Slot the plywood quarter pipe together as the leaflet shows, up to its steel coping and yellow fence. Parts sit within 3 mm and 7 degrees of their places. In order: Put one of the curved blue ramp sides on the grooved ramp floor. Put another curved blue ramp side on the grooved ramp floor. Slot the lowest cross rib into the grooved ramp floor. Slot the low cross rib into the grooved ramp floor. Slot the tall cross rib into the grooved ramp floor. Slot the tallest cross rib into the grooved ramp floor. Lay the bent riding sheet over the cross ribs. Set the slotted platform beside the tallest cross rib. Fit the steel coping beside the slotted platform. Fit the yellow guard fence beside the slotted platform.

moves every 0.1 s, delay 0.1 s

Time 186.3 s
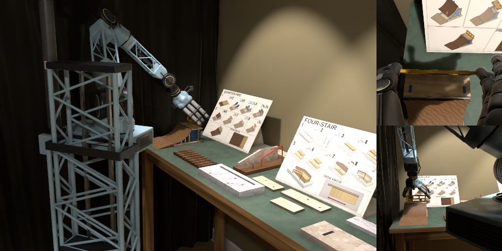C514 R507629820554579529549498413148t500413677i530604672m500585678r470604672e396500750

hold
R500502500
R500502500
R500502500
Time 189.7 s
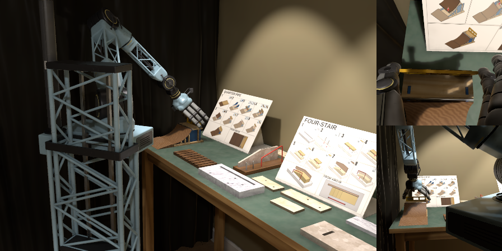C514 R507632820554579529549498413152t500410677i530605671m500590678r470606670e397501751

R499494499t500499499i500508495m500501500r500507495
R497490498t500498499i500511492r500512492
R492484495t500497499i500513490r500513490
R485478491i500510492r500510492
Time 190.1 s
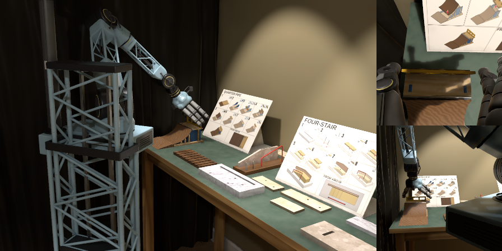C514 R506629820554579529549498413152t500410677i530615665m500591678r470616664e396500750

R478472486i500507494r500506495
R473469483r500504496
R473470483r500502498
R475474485i500501499
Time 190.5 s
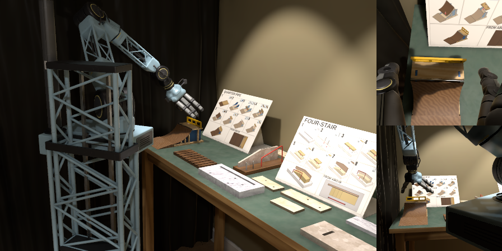C514 R497617814554578530550499413152t500408676i530623658m500591678r470623658e384495741

R483481489i500501499
R489488493
R495495497
hold
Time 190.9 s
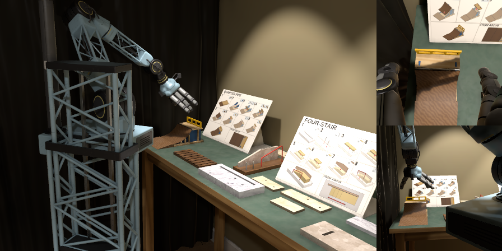C514 R490610810554578530550498413152t500408676i530624657m500591678r470624657e374493732

hold
hold
hold
hold
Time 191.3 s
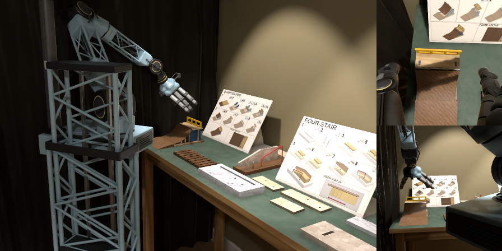C514 R490610810555578529550498413152t500408676i530625657m500591678r470624657e372494732

hold
hold
hold
hold
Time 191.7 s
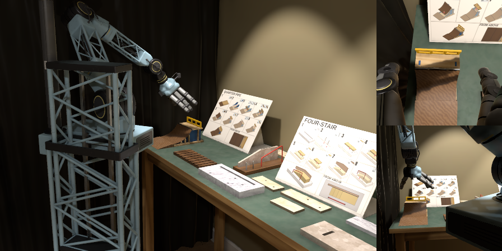C514 R490610810555578529549498413152t500408676i530625657m500591678r470624657e372494732

hold
hold
hold
hold
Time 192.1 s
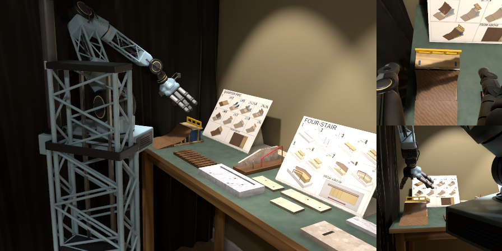C514 R490610810555578529549498413152t500408676i530625657m500591678r470624657e372494732

done
